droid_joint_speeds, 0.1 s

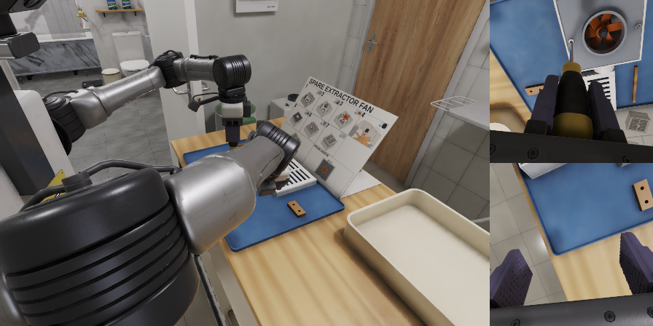R joints 117 15 -119 90 -40 48 133, 530 46 203, -7 50 -86, 99 14 0, 94. L joints 100 49 -84 108 101 -101 -124, 488 235 232, 0 0 -100, 7 100 0, 29. Torso joints 380. Base. Camera 456 -429 598, 8 82 -57, 100 -10 1

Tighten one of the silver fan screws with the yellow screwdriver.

[0.00, -0.01, 0.00, -0.02, 0.00, 0.01, -0.01, 0.00, 0.05, -0.01, 0.05, -0.05, 0.05, -0.07, -0.09, 0.99, 0.000, 0.000, 0.000, 0.00]
